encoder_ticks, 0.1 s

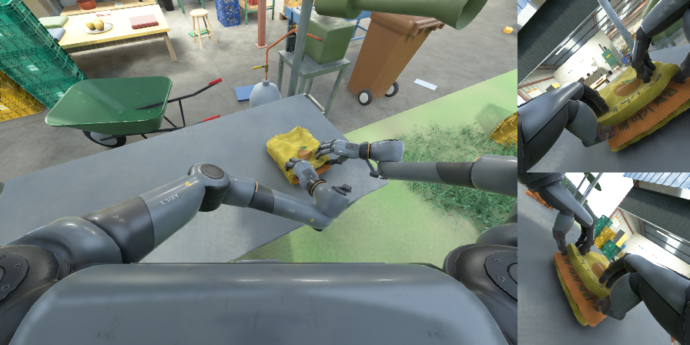R joints 57 74 -108 81 24 47 39, 548 -274 64, 18 41 -89, 34 82 45, 33, tips 17 25 123, 26 74 124, 6 75 124, -15 73 122. L joints 60 -7 -101 71 9 -107 127, 483 -153 64, 42 19 -89, -81 -37 -46, 33, tips 17 -25 123, 26 -74 126, 6 -76 125, -15 -72 122. Torso joints 709. Base. Head 0 58. Camera 118 0 650, 53 0 -85, 0 -100 0
2698,2888,823,2965,2318,2585,2493,33,17,25,123,26,74,124,6,75,124,-15,73,122,2728,1969,903,2853,2150,833,3497,33,17,-25,123,26,-74,126,6,-76,125,-15,-72,122,709,0,0,2048,2047,2709

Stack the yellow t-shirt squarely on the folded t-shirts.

2698,2889,821,2961,2316,2590,2495,56,16,5,122,26,78,124,6,78,124,-15,78,121,2727,1967,904,2852,2152,833,3495,55,18,-6,122,26,-79,125,6,-78,124,-16,-78,121,709,0,0,2048,2045,2708
